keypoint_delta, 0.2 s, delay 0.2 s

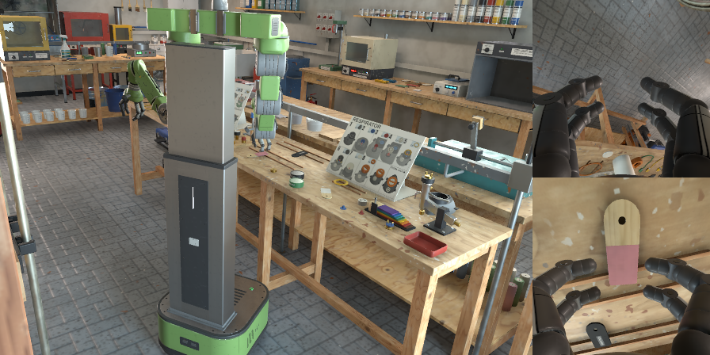R 5 714 2232, 5 99 13, -43 -10 90, 51, tips 19 -33 133, 18 33 133, -18 34 133, -18 -33 132. L -661 555 2203, -23 95 21, -91 -29 30, 44, tips 18 30 146, 18 -30 146, -18 -30 147, -18 30 146. Base. Camera 1574, 2 37 93, 100 -5 0

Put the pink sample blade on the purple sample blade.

R500526520509494472506508481t500500500i500500499m500500499r500499500 L500500500496499501504502499t500500500i500500500m500499500r500500500 B500500500
